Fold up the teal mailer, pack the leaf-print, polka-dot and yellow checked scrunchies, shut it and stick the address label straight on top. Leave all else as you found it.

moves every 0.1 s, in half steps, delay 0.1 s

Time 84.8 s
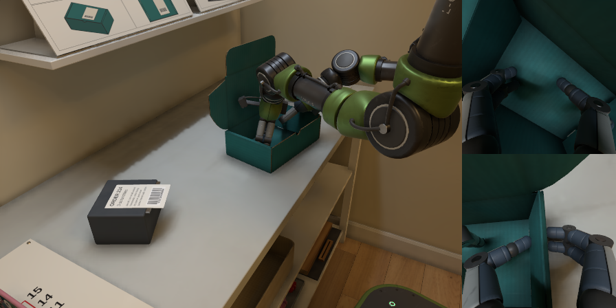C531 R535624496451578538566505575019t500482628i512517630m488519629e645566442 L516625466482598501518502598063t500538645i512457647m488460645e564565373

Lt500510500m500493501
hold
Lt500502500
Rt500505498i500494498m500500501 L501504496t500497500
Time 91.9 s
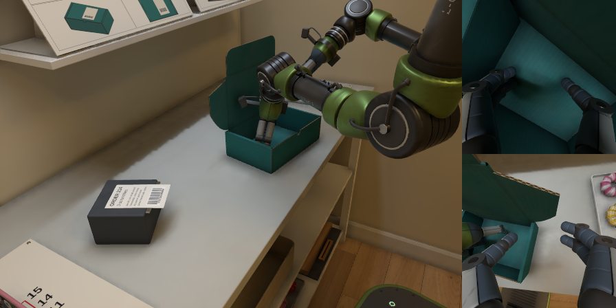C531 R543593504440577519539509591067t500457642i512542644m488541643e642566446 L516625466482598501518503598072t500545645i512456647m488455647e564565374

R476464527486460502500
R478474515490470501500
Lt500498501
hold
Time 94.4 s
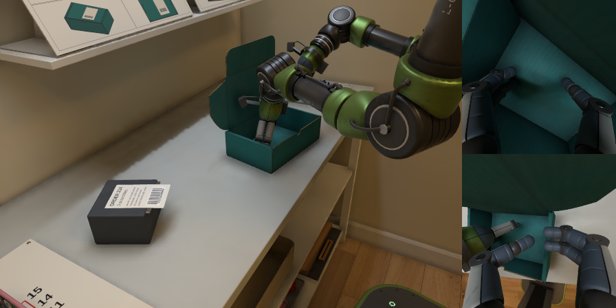C531 R536602494452588505550523583012t500485629i512514631m488514631e637565450 L516625466482598501518502598072t500545646i512456647m488456646e565565373

R485520480495508495500
R486518482497508496500
R488518486497506496500
R493522491
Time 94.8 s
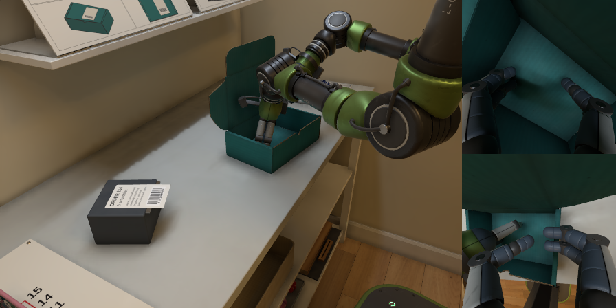C531 R534605491455589505555524580013t500485630i512514631m488514631e636565450 L516625466482598501518502598072t500545646i512456647m488456646e565565373

R497526496 Lm500512500
R498530498
R498530498
R500528500
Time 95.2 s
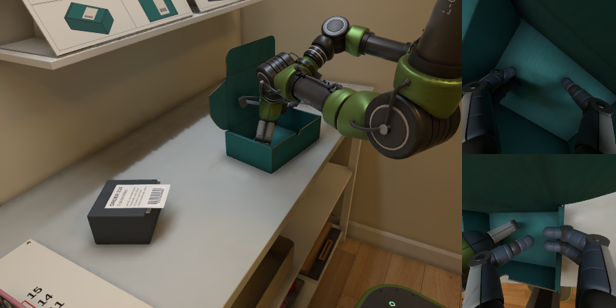C531 R533609490456590505556524579013t500485630i512514631m488514631e636565450 L516625466482598501518502598072t500545646i512456647m488456646e565565373

R500524500
hold
R500518498m500503503
R500506498m500504504
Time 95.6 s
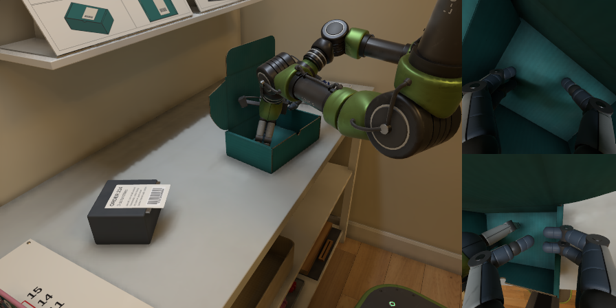C531 R533610490456590505556523579011t500485630i512514631m488511627e636565450 L516625466482598501518502598072t500545646i512456647m488456646e564565373

R501494496m500505505 Lm500512501
R501480496m500506506
R500470498t500496500i500504500m500510505
R503466504499498504500t500487500i500513500m500519502 Lt500499500m500511501
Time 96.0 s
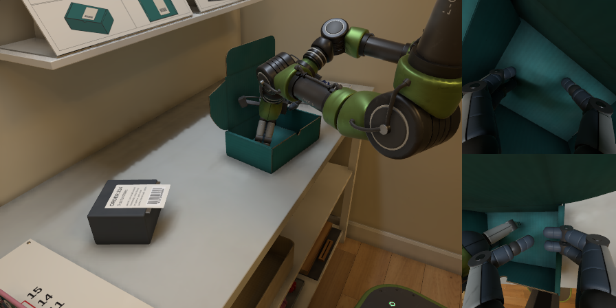C531 R533609490457590505556523579013t500484630i512514631m488515632e636565450 L516625466482598501518502598072t500545646i512456647m488456647e565565373

R509470511501496504500t500479504i500521504m500520503
R512476518503494504500t500479512i500520511m500518509
R515480520503492504500i500514510m500510508 Lm500511500
R517478524505490507500t500491508i500507507m500507507 Lt500500499
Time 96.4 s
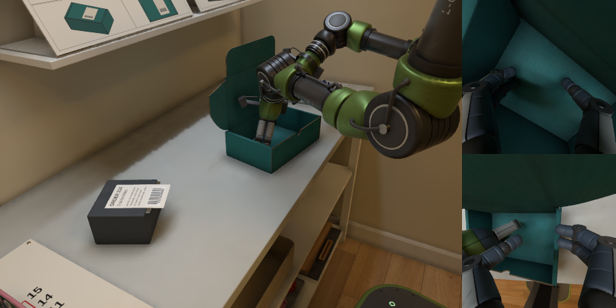C531 R534605491455589505554523581055t500464637i512535638m488537638e636565450 L516625466482598500518503598072t500545645i512456647m488456647e564565374

R519478527505488507500i500505504 Lt500501500
R520476531507486509500 Lt500500501
R522476533507486509500 Lt500500501
R524476533507486509500
